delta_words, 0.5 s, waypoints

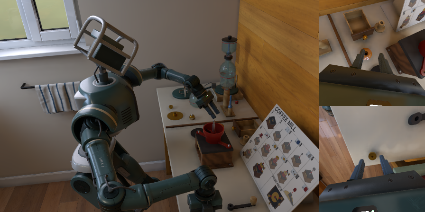R 108 883 696, 0 100 0, 99 0 13, 44. L 248 820 1310, 54 77 -33, -52 -1 -86, 40. Base. Camera 933, -3 50 87, 100 6 0

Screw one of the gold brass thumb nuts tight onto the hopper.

R right 2 down 33 ccw 1 L right 0 B500500500
